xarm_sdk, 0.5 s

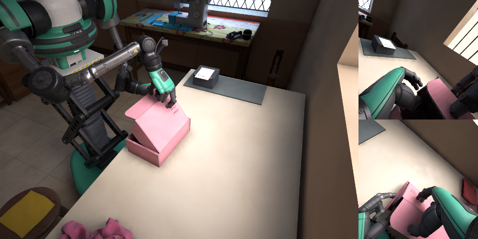R 511 2 184, -34 -2 -94, 94 4 -34, 68, tips 15 5 124, 23 88 125, 6 88 125, -10 40 66, -21 39 59. L 500 66 123, 90 -26 -34, -29 -96 -1, 18, tips 15 -31 124, 24 -64 125, 6 -63 125, -10 -41 62, -22 -40 57. Base. Camera 943 -560 697, -39 64 -66, 85 52 0
right.set_servo_cartesian([511.5, 2.3, 183.8, -159.9, 0.4, 92.8])
right.set_gripper_position(603)
right.move_thumb(15.3, 5.1, 123.6)
right.move_index(23.5, 88.3, 125.4)
right.move_middle(6.4, 88.2, 125.2)
right.move_ring(-10.0, 40.0, 66.0)
right.move_little(-21.3, 38.8, 59.2)
left.set_servo_cartesian([500.0, 65.9, 123.5, -177.9, -69.9, -18.5])
left.set_gripper_position(157)
left.move_thumb(15.4, -30.6, 124.3)
left.move_index(23.7, -63.9, 125.0)
left.move_middle(6.5, -62.6, 125.4)
left.move_ring(-10.2, -40.9, 61.7)
left.move_little(-21.6, -39.6, 56.9)
base.move(0.0, 0.0, 0.0)

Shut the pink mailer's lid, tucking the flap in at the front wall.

right.set_servo_cartesian([511.4, 2.3, 183.6, -160.0, 0.4, 92.8])
right.set_gripper_position(601)
right.move_thumb(15.3, 5.1, 124.6)
right.move_index(23.4, 88.4, 125.4)
right.move_middle(6.4, 87.5, 125.2)
right.move_ring(-10.1, 40.1, 65.6)
right.move_little(-21.0, 38.8, 59.2)
left.set_servo_cartesian([470.6, 93.9, 133.0, -178.0, -68.2, -25.2])
left.set_gripper_position(250)
left.move_thumb(15.3, -24.7, 124.5)
left.move_index(23.7, -69.1, 125.1)
left.move_middle(6.5, -69.8, 125.4)
left.move_ring(-10.2, -39.8, 66.1)
left.move_little(-21.6, -39.6, 58.9)
base.move(-0.1, -0.2, 0.0)
